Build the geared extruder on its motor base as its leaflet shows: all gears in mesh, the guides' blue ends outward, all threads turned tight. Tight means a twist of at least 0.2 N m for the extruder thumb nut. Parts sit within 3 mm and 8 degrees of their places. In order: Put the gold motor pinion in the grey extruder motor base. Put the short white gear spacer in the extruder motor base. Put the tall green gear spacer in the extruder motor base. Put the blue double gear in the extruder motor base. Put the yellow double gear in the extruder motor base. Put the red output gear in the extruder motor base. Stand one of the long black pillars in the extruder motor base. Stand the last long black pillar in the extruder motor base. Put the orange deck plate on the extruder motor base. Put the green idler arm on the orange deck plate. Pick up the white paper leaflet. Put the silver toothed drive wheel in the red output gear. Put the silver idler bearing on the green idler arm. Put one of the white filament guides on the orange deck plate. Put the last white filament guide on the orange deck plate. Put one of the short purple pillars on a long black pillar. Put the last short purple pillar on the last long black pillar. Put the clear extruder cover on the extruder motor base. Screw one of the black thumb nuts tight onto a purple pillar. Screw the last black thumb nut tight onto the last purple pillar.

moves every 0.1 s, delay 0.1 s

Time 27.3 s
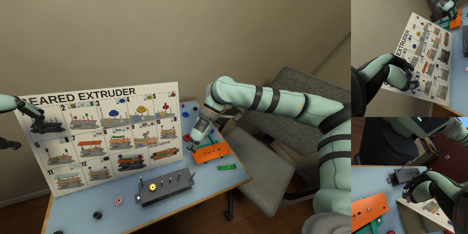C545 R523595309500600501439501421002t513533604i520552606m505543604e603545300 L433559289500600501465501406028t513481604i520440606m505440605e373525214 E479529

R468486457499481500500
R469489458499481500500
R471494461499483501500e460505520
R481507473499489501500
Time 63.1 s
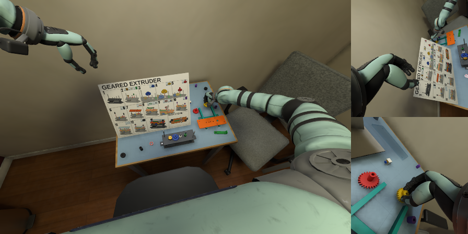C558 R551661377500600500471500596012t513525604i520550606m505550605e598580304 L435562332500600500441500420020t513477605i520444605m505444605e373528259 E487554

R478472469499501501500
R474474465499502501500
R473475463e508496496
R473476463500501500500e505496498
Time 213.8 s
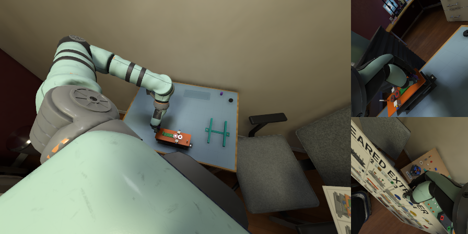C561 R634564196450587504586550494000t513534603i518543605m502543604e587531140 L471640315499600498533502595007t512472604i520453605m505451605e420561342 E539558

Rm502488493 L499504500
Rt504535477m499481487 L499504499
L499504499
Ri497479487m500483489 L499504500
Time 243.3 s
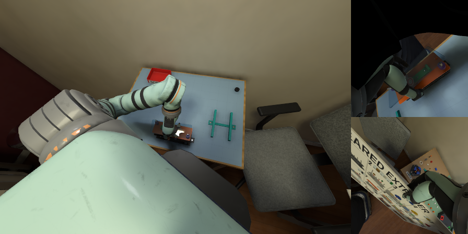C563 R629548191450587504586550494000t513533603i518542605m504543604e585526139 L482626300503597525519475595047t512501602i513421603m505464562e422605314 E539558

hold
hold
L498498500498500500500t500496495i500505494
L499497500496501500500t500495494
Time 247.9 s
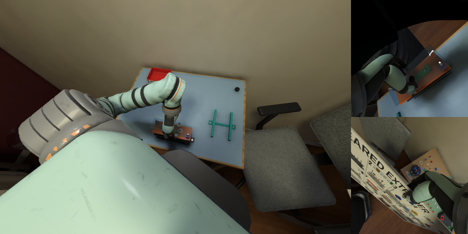C563 R629548191450587504586550494000t513533603i518542605m504543604e585526139 L482626300503598521520479596007t515472591i514442592m505463563e422604315 E539558

Lt500499500
Lt500499500
Lt500503500
Lt500501499i500504498m500500499
Rt508535477m501486491 Lt500499498i501506497m500500497
Lt500496498i501507497
Lm500500497
Li501506498m500500497
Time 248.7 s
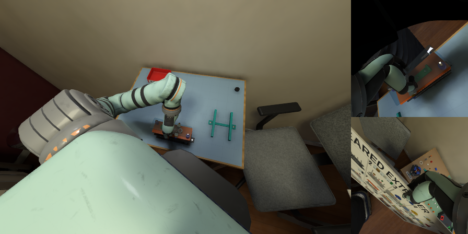C563 R629548191450587504586550494000t513533603i518543605m504543604e585526139 L482626300503598521520479596005t515471589i514444592m505463560e422604315 E539558

hold
Lm500500497
Lt501499500i501505498
Lt501498500i501506498m500500498
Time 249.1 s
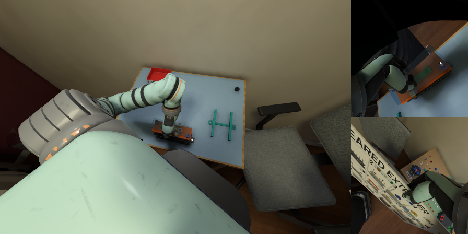C563 R629548191450587504586550494000t514533604i518543605m504542604e585526139 L482625300503598521520479596003t515469589i515446591m505463558e422604316 E539558

Lm500500498
Lm500500498
L499500501t500499500i500503499m500500499
L499501501t500501500i500500499m500500501
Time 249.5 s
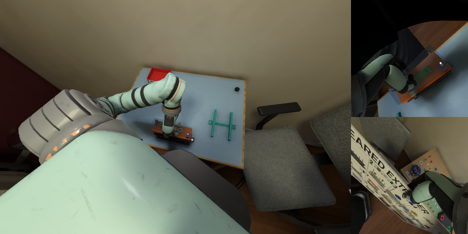C563 R629548191450587504586550494000t514533604i518543605m504542604e585526139 L482625300503598521520479596002t515468589i515446592m505462555e422604316 E539558

L498502501i500499500
L498502501t500502500i500498499e499498500
L499502500t500503501i500498500e499497502
L499502500t500504501i500498499
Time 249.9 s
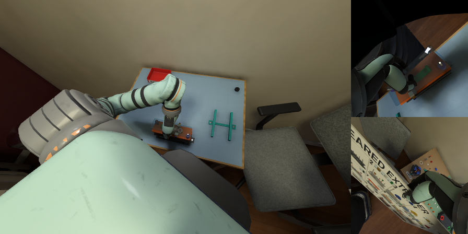C563 R629548191450587504586550494000t514533604i518543605m504542604e585526139 L482627300503598521520479596005t515470588i514443592m505462556e421604315 E539558

Lt499513501i499493499m500500502
L499500500t498520502i498486499e499498502
L498500499t497523503i498480503m500500503e499496504
L498500499t499514503i499483503m500501505e499497503
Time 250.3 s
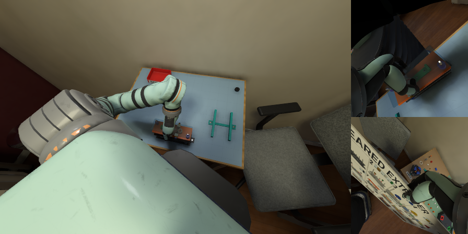C563 R629548191450587504586550494000t514533604i518543605m504542604e585526139 L482627299503598521520479596029t513487591i513431592m505462558e421603316 E539558

Rt506535477i497478486m501487492 L499500499500500500500t500506502i500495503m500501504e500497502
Lt500500501i500504500e500497503
Li500506499
hold
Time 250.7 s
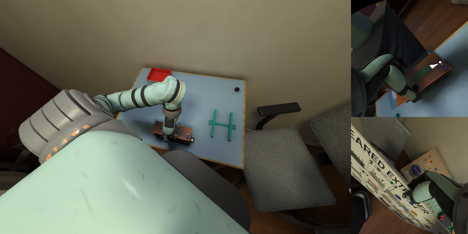C563 R629548191450587504586550494000t513533603i518543605m504543604e585526139 L482628299503598521520479596035t513493593i512427594m505463562e421602317 E539558

Le499496503
hold
hold
hold
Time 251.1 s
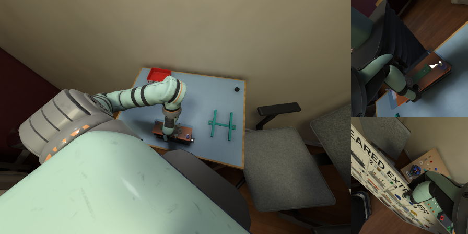C563 R629548191450587504586550494000t513533603i518543605m504542604e585526139 L482628299503598521520479596034t513493593i512428594m505463562e420601318 E539558

R499491500 L505488501498500500500e508489517
R499486500 L513477502496500500500e518477534
R498486501e499491502 L525472503493500501500e531476538
R498487500 L536470504489500501500
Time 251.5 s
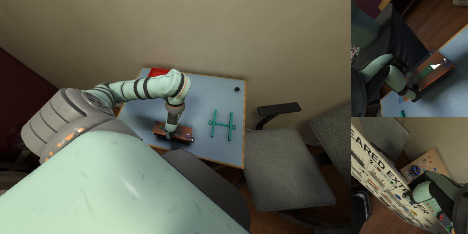C563 R629545191450587504586550494000t513533603i518543605m504543604e586525140 L487621300502599517520483596034t513493593i512428594m505463562e424596325 E539558

R499491499 L540469504488500501500
L539470503489500501500
L532475502491500500500
L522481501493500500500
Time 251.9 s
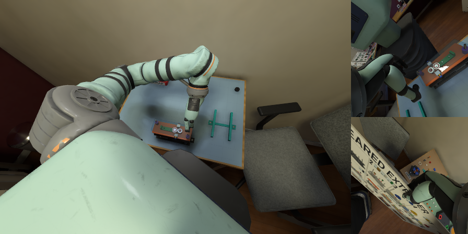C563 R629542191450587504586550494000t513533603i518543605m504543604e585523140 L504609301499600500520500598034t513493593i512428594m505463562e443588337 E539558

L510489501
hold
L499499500
hold
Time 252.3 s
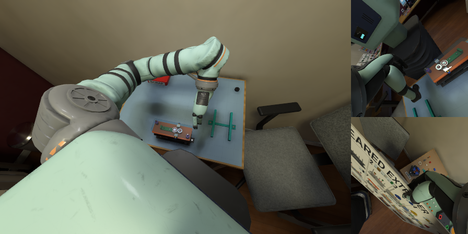C563 R629542190450587504586550494000t513533603i518543605m504543604e585523140 L509605301499600496520504598034t513493593i512428594m505463562e450585339 E539558

hold
B500501505
L498499500 B500501515
B499502526
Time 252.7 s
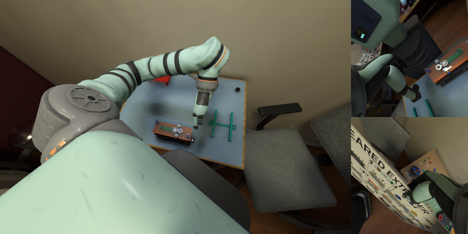C563 R629542191450587504586550494000t513533603i518543605m504542604e584523140 L509605301499600496520504598034t513493593i512428594m505463562e450586340 E539558

B499503536
B499505545
B499505553
B499506560
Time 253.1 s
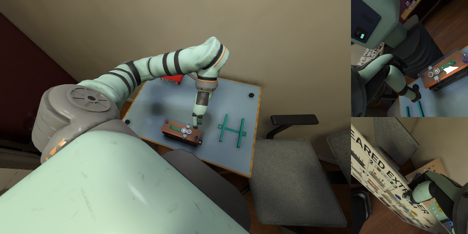C563 R629542191450587504586550494000t513533603i518543605m504543604e583523138 L508605301499600496520504598034t513493593i512428594m505463562e453586340 E539558

B499506566
B499507571
B498507574
B498507577
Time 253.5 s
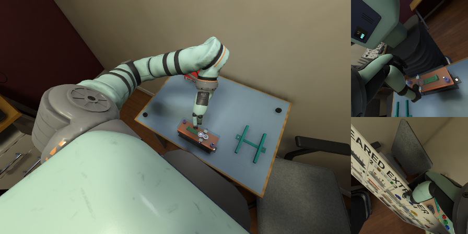C563 R629542191450586504586550494000t513533603i518543605m504543604e584523140 L508605301499600496520504598034t513493593i512428594m505463562e450586339 E539558

B498507577
B498507576
B499507573
B499507570
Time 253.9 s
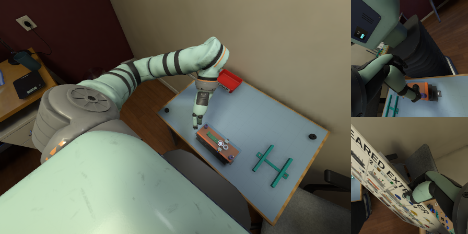C563 R629542190450587504586550494000t513533603i518543605m504543604e585523140 L509605301499600496520504598034t513493593i512428594m505463562e450586339 E539558

B499506564
B499505558
Rt505535477 B499505550
B499504542
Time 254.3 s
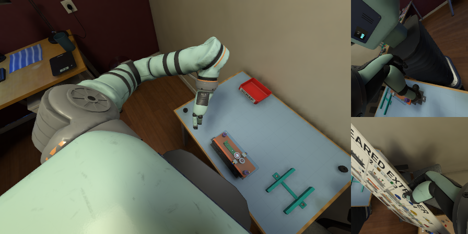C563 R629542190450587504586550494000t513533603i518543605m504543604e585523139 L509605301499600496520504598034t513493593i512428594m505463562e450586339 E539558

B499503532
B499502522
B500501511
hold
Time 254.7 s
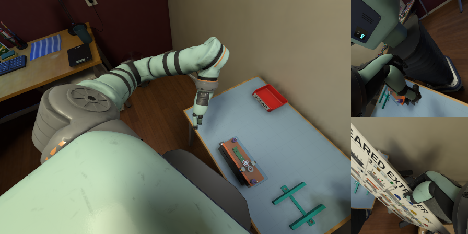C563 R629542190450587504586550494000t512533603i518543605m504543604e585523140 L509605301499600496520504598034t513493593i512428594m505463562e450586339 E539558

hold
R499498500
hold
hold
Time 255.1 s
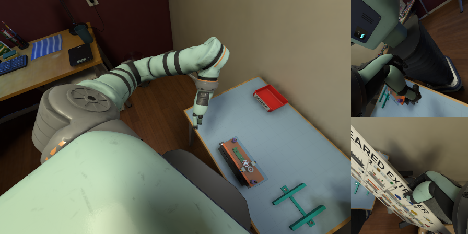C563 R629542191450587504586550494000t512533603i518543605m504543604e585523140 L509605301499600496520504598034t513493593i512428594m505463562e450586339 E539558

E498500
E483499
E455497
E422495
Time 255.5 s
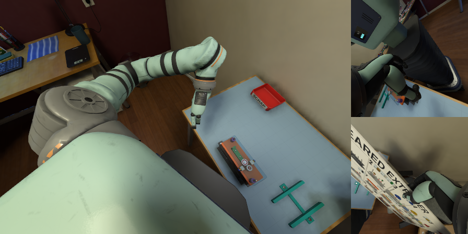C563 R631542196450587502587550497000t512533603i518543605m504543604e588523143 L506605301499600496517504599034t513493593i512428594m505463562e446586337 E537558

E391493
E372492
E365492
E373492
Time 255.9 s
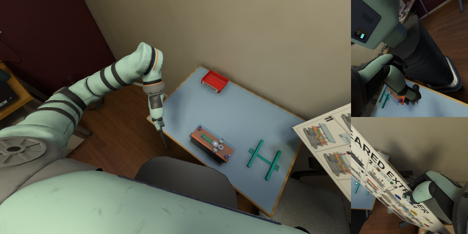C563 R634543260455587479578550537000t512533603i518543605m504543604e620523194 L475605297501600496470504595034t513493593i512428594m505463562e405586302 E510556

E395494
E428496
hold
hold
